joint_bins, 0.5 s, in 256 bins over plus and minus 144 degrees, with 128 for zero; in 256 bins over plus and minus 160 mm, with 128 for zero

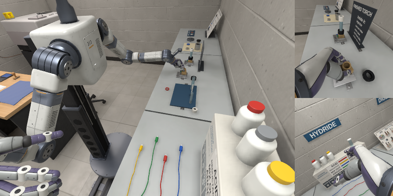R joints -20 28 96 129 91 -81 47, 263 -539 1272, 82 45 -35, 54 -82 21, 96, tips 15 -12 123, 21 106 124, 4 106 125, -13 107 122, -28 104 102. L joints 17 34 -14 90 0 -68 110, 632 429 912, 59 -17 -79, -18 -98 8, 15, tips 20 -25 124, 20 -65 126, 7 -45 63, -10 -43 56, -22 -42 51. Torso joints 798. Base. Camera 464 -655 1513, -11 75 -65, 99 9 -6

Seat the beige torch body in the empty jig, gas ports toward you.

128 128 128 128 128 128 128 255 128 128 128 128 128 128 128 128 128 128 128 128 128 128 128 127 127 129 128 127 129 129 1 127 129 129 128 128 128 128 128 128 128 128 128 128 128 128 128 128 128 128
